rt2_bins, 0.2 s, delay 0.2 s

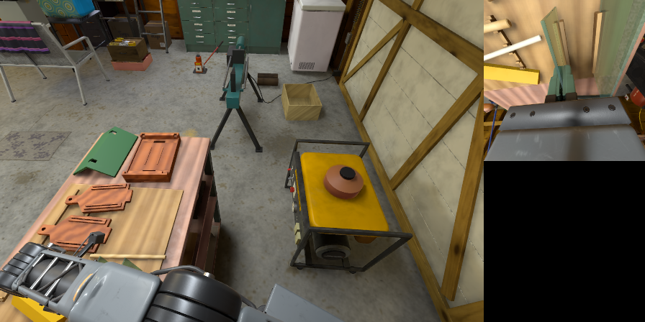R -60 580 958, 0 0 -100, 41 -91 0, 2. Base. Head 28 48. Camera 9 204 1556, 59 31 -74, 47 -88 0

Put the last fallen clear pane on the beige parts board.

0 128 128 128 128 128 128 195 128 128 128 128 128
